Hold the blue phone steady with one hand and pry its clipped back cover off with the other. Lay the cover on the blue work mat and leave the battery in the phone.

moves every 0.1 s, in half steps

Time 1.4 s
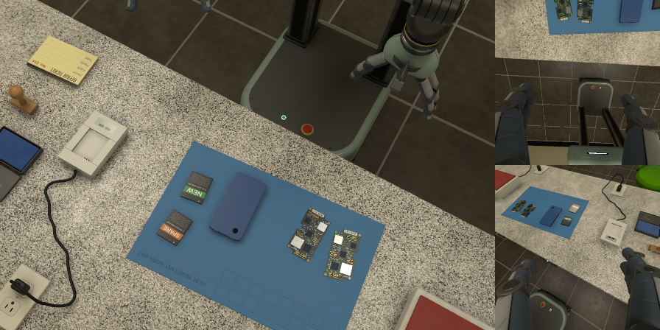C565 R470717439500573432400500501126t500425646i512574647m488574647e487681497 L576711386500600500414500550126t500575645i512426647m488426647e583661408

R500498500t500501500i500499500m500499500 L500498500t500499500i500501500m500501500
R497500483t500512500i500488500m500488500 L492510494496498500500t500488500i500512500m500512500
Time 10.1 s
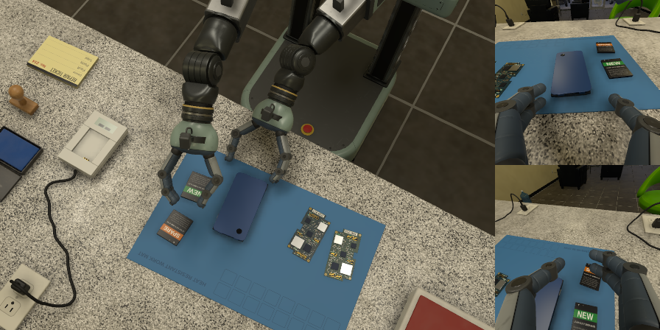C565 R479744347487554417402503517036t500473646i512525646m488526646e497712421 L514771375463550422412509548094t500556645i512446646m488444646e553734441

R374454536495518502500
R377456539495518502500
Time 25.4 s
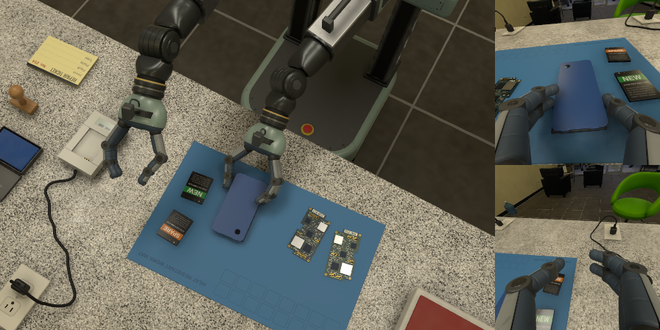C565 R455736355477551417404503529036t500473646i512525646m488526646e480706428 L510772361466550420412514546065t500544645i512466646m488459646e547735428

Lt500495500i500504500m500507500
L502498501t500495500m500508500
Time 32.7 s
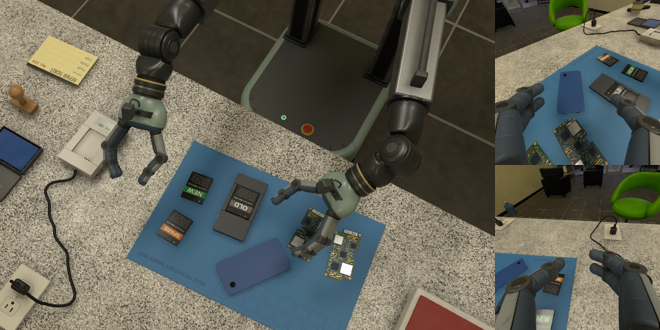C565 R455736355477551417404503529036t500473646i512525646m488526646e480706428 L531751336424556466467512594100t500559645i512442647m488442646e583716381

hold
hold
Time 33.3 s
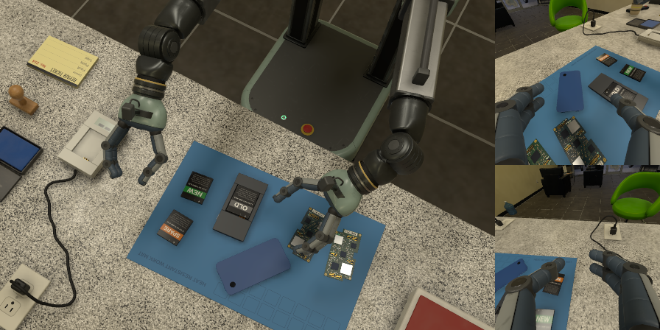C565 R455736355477551417404503529036t500473646i512525646m488526646e480706428 L532751337424556466467512594100t500559645i512442647m488442646e584716382

hold
hold
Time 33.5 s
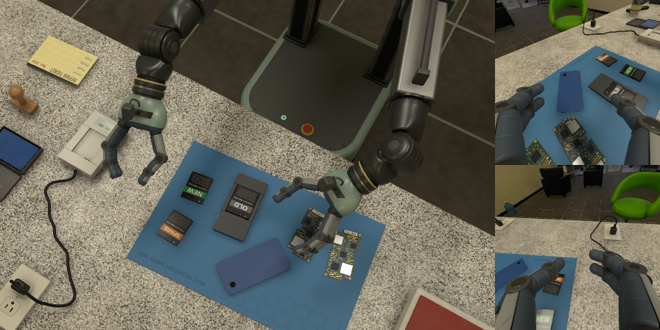C565 R455736355477551417404503529036t500473646i512525646m488526646e480706428 L532751337424556466467512594100t500559645i512442647m488442646e584716382

hold
hold
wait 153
done
